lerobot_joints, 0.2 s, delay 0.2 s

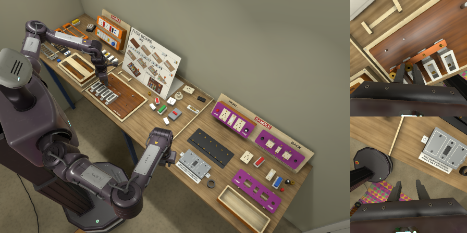R joints 109 68 -121 110 -74 2 85, 423 -338 133, 0 1 -100, 71 -71 0, 37. L joints 98 67 -122 102 -66 -2 -78, 423 361 62, -1 1 -100, -38 -93 0, 19. Torso joints 810. Base. Camera 214 -730 1270, 30 44 -85, 83 -56 0
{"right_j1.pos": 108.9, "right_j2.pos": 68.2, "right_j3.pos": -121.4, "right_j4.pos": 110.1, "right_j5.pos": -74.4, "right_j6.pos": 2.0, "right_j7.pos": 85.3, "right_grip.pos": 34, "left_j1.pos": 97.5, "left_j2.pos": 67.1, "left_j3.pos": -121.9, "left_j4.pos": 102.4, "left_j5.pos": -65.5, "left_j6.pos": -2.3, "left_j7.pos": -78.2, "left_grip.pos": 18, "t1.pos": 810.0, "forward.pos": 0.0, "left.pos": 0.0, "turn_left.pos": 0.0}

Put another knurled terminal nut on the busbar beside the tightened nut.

{"right_j1.pos": 108.9, "right_j2.pos": 68.1, "right_j3.pos": -121.4, "right_j4.pos": 110.0, "right_j5.pos": -74.5, "right_j6.pos": 2.0, "right_j7.pos": 85.3, "right_grip.pos": 34, "left_j1.pos": 99.4, "left_j2.pos": 66.5, "left_j3.pos": -124.5, "left_j4.pos": 102.6, "left_j5.pos": -63.8, "left_j6.pos": -2.1, "left_j7.pos": -128.4, "left_grip.pos": 0, "t1.pos": 809.6, "forward.pos": 0.0, "left.pos": -0.1, "turn_left.pos": 0.0}
